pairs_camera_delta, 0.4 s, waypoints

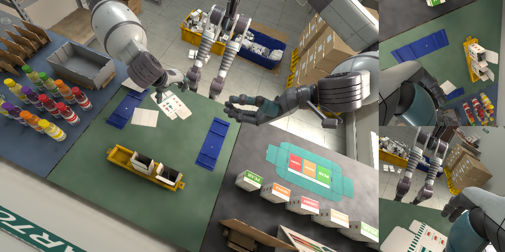R -82 -144 776, -11 45 88, 75 -55 37, 100, tips 21 -2 154, 30 119 154, 6 118 154. L 127 -62 519, -97 -24 -1, 12 -45 -88, 23, tips 22 -36 153, 30 -80 155, 6 -80 155. Base. Camera 711, 12 -45 -88

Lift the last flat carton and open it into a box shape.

R: position x=-7 y=+28 z=+58 rotation rx=+0.0 ry=+0.3 rz=+0.4 grip=-1 thumb thumb_x=+0 thumb_y=+1 thumb_z=+0 middle middle_x=+0 middle_y=-1 middle_z=+0 | L: position x=+0 y=+0 z=+0 grip=+1 thumb thumb_x=+0 thumb_y=+0 thumb_z=+0 index index_x=+0 index_y=+0 index_z=+0 middle middle_x=+0 middle_y=+0 middle_z=+0 | base forward=+0 left=+0 turn_left=+0.0
